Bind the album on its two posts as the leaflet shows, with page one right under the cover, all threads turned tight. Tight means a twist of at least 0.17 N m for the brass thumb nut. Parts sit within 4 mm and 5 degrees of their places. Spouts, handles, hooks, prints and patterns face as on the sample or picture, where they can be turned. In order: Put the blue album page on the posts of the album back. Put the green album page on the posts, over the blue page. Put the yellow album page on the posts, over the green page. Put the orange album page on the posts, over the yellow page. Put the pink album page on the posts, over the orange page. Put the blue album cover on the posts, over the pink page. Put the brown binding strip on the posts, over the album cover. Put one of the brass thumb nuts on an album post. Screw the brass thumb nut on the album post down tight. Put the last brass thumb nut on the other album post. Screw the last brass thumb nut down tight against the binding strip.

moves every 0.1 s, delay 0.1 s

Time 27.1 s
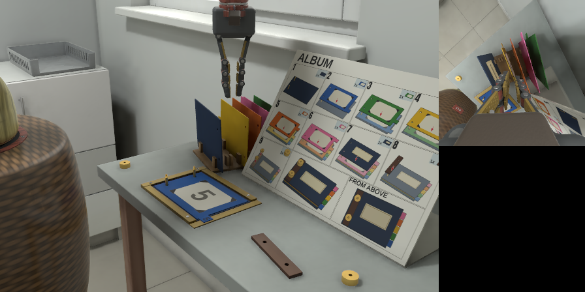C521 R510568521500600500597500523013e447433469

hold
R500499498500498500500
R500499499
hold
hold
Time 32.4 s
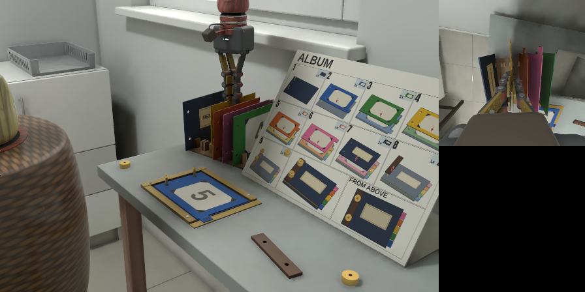C521 R511580539502600499569498428001e452444482

R502499500500518500500
R501499500500518500500
R501498500500518499500
R502498500500518499500
R503498500500518500500
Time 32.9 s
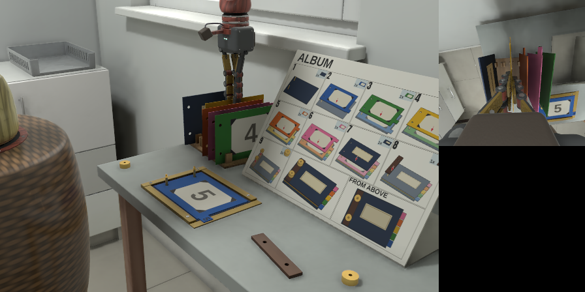C521 R512580540502600498543498410001e453445483

R503498499501517500500
R502498499501515500500
R501498499500512499500
R501498499500510499500
R501499499500509500500
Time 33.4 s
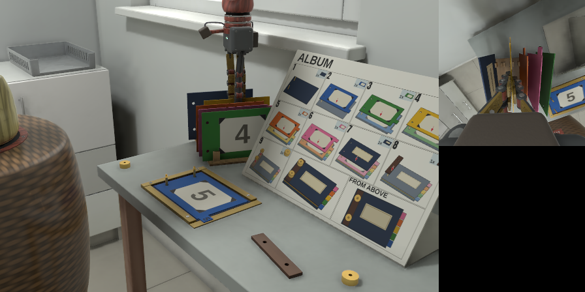C521 R513580540501600498520498402001e454445483

R501499499500507500500
hold
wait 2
R499498498500500500510
R500498498500500500507
hold
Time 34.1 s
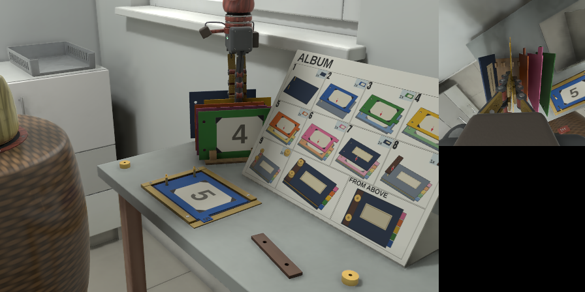C521 R513580540501600498515498401001e454445483

hold
hold
R499499499
R499492499
R499480499
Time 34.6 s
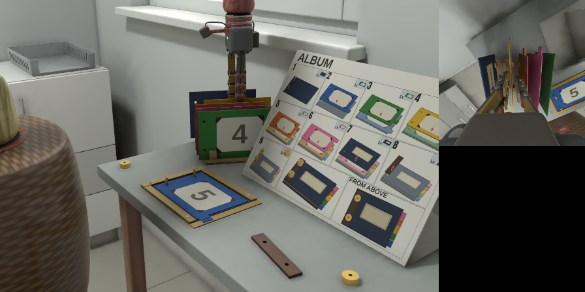C521 R513580540501600498515498401013e454445483

R499471495504500497500
R497470488509499492500
R495474480512498488500
R493478473513497487500
R493485470512497486500
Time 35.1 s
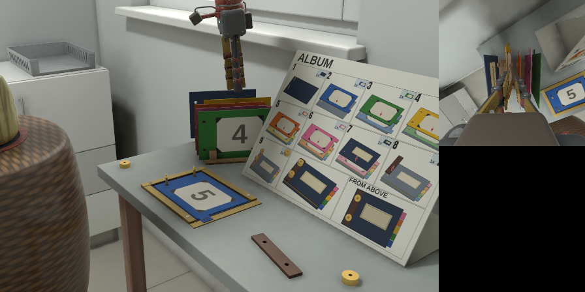C521 R511567533515598513518511402013e442431469

R493490469511497485500
R492494468511497485500e476486472
R492496468510498484500e478490475
R493499466509498483500e482493479
R493502466508498483500e487498483
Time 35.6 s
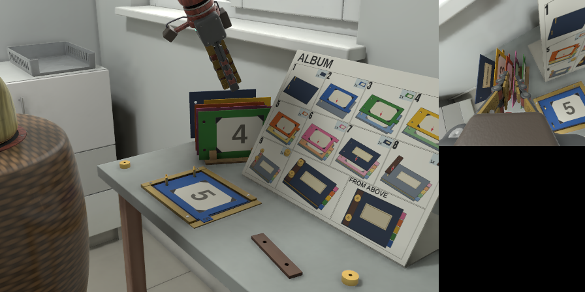C521 R508564517541585533527523407013e428424453

R492501469508499483500e490501487
R489500475506501482500e490504493
R481496487504503481500
R474493499501505481500
R468493506498507483500
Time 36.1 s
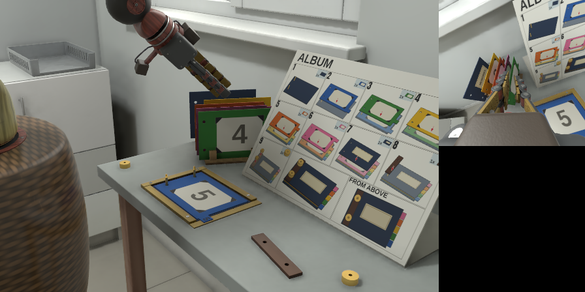C521 R499564507566564539533522408013e421425450

R465497507495509484500
R466504506495510484500
R467511505495510484500
R473515504495509485500
R481517504496507487500
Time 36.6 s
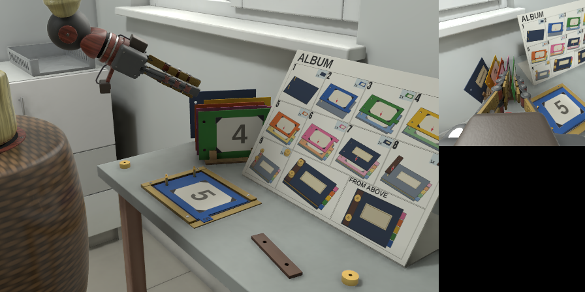C521 R483567510587545521521506402013e415434474

R489518503498505489500
R496517501499503492500
R500512500499501495500
hold
hold
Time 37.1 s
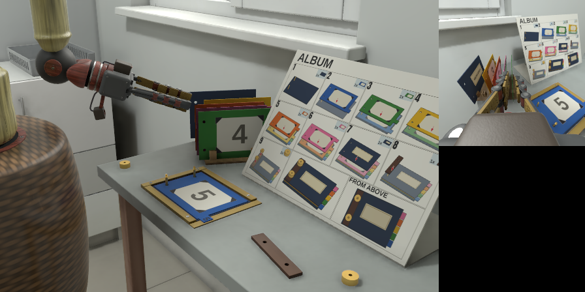C521 R480574511593533515516500401013e413447490

hold
hold
R500499500
R501499501
hold
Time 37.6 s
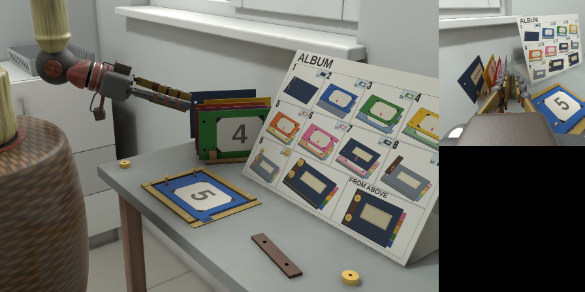C521 R480574512593534515516500401013e413447490

hold
hold
R500509498501501500500
R503519498
R507528498
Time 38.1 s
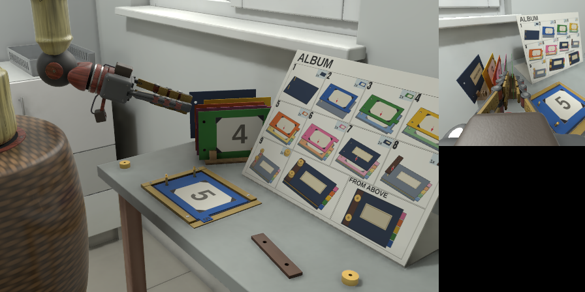C521 R481578511593534515515501401013e415451493

R512529500
R515528500
R515524500501500501487
R513518500
R509512500
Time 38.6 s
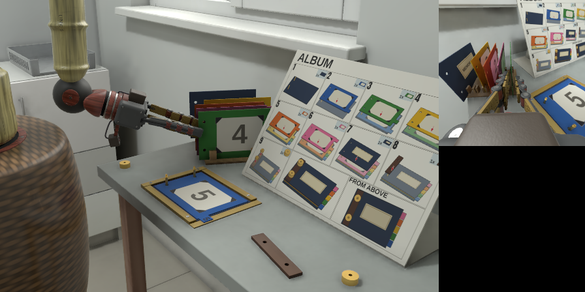C521 R488592512593534514515502401013e423464500

R504505499
hold
hold
hold
R500499499
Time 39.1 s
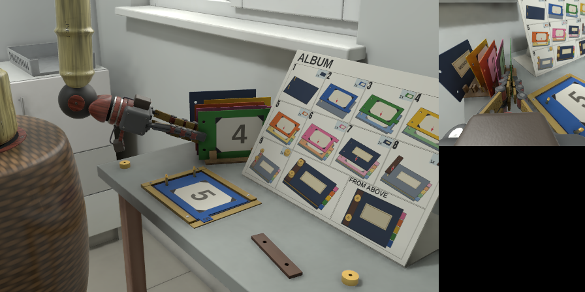C521 R489594512593534515515502401001e424466500

hold
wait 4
R500498498
hold
hold
R500486498
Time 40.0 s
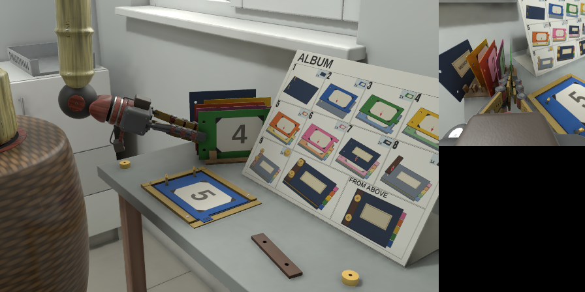C521 R489594512593534515515502401001e424466500

R500472498499500499500
R499458499497501498500
R498450501494502496500
R497444505490503495500
R494443507488505494500
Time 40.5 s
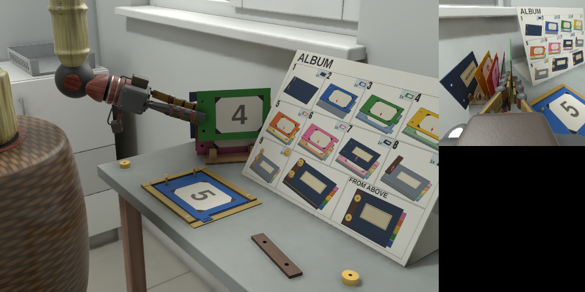C521 R489576513594532512514495401001e419448491

R490445508485506496500
R487451508484507498500
R485463505483509502500
R486476500484509505500
R489490495484510507500
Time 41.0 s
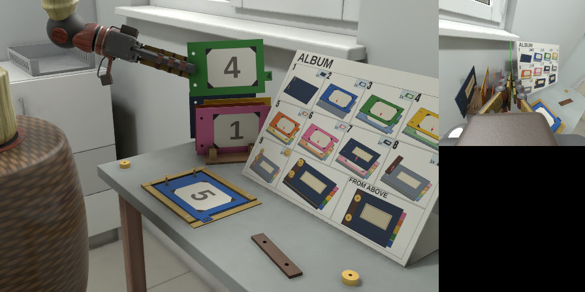C521 R483553516595531492502468405001e410433484

R493501489485510508500
R496510486485510509500
R497513484486510509500
R498515483486510509500
R498516483486510509500
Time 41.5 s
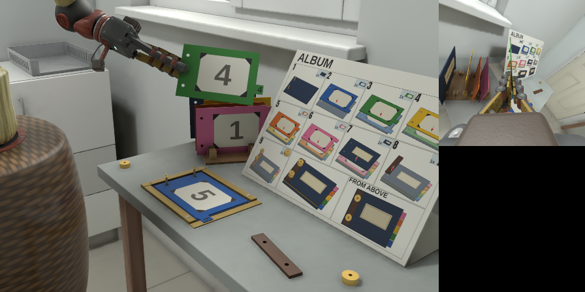C521 R480556510585540466493444418001e412435490

R499517482486510510500
R499518482486510510500
R500518483486510509500
R500519484486510509500
R500519484486510509500
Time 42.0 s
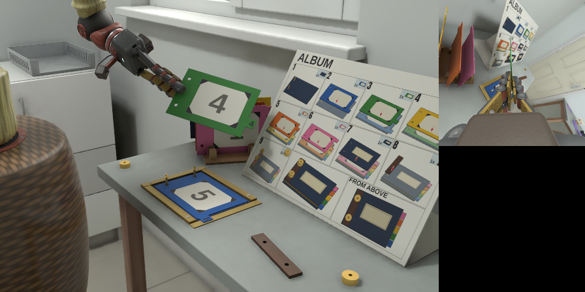C521 R479566502570541441491423437001e420444501

R500519484486510509500
R500519485487510509500
R500519486487510509500
R500518486487510509500
R500518487487510509500
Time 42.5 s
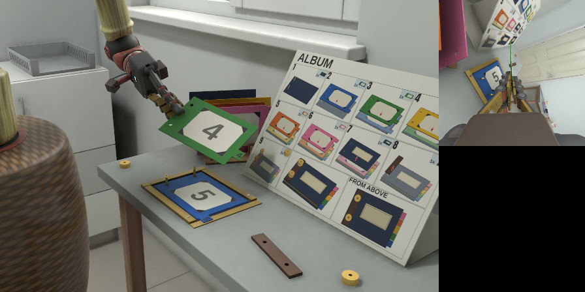C521 R479577495550533420496409459001e431459512

R500518488487510509500
R500518490487509509500
R500517491488508508500
R500515493490507507500
R500512495493506505500
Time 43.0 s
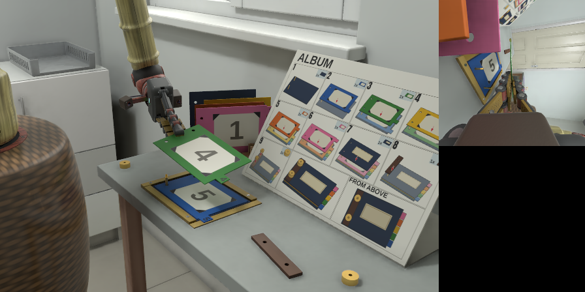C521 R480587490531520407506402481001e442477519

R500509497495504503500
R499504497
R499501498
hold
hold
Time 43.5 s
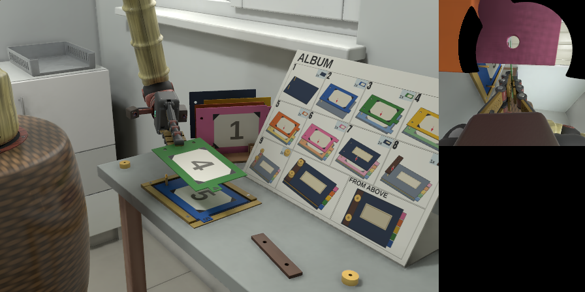C521 R479590489526515405509401487001e444483520

R501509497501500501500
R501519496501500502500
R501523496501500502500
R501520497
R500515497
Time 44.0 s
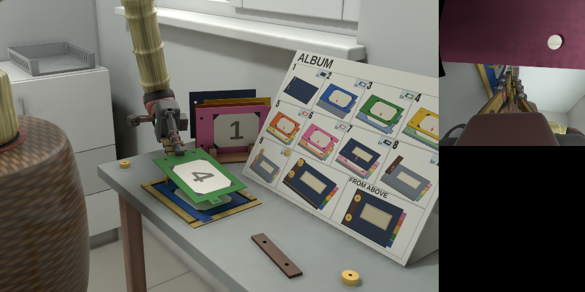C521 R480598489526516405511402486001e446489522

R499511498
R499508500501500499500
R499506500502500499500
R498503501502500500500
R497501503503500501500
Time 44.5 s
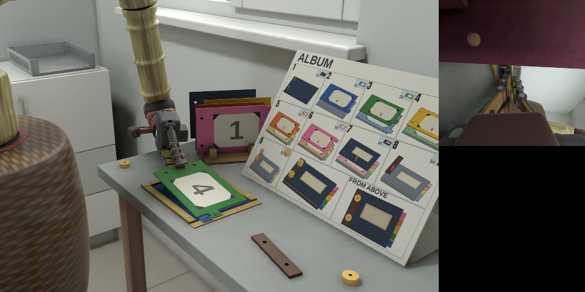C521 R480603488526517405510402485001e446493523

hold
R498500502503501500510
R498500502503501500507
hold
hold
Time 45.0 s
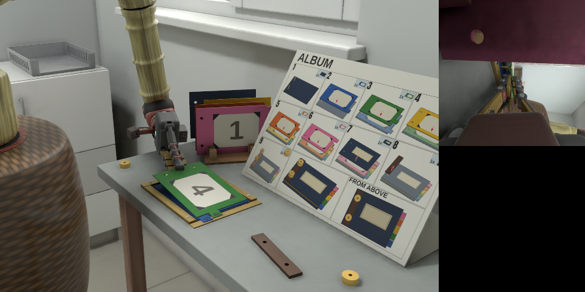C521 R479604488526518405509402484001e445493523

hold
hold
hold
hold
R500498499500500501500
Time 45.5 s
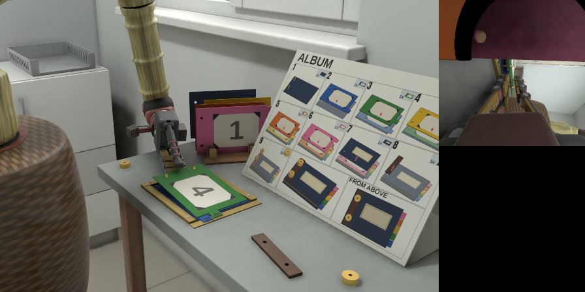C521 R479604490526520405510402482012e445492523

R498496502498500501500
R496494506496500500500
R492494510496499500500
R490496512
R493496509500500500500
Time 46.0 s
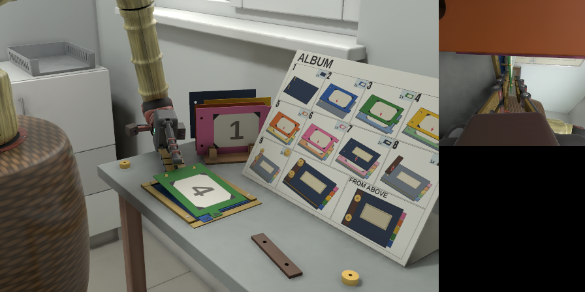C521 R477602493526516405511401487013e442494525

R497497503
R501497497
R503498495
R503499495
R502500496
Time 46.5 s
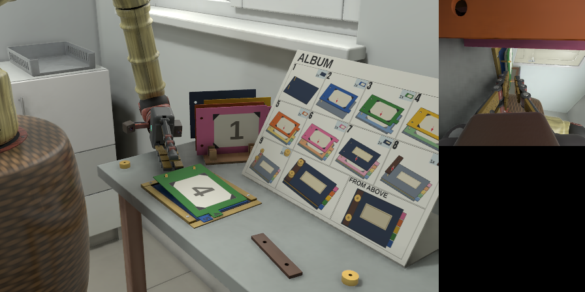C521 R476602494526516405511402486013e443493525

R501501496
hold
hold
hold
R498493500503498498500
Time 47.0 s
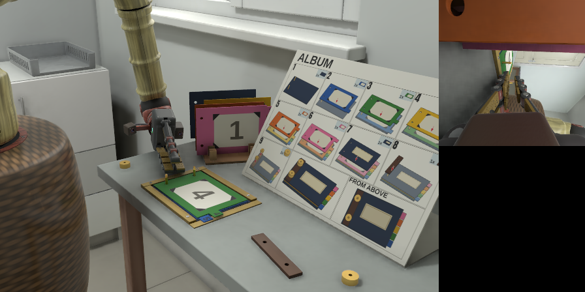C521 R477603493526516405511401486013e443494524

R497488501507496496500
R496483505511494494500
R495483507513493493500
R496483511515492492500
R496483512516492492500
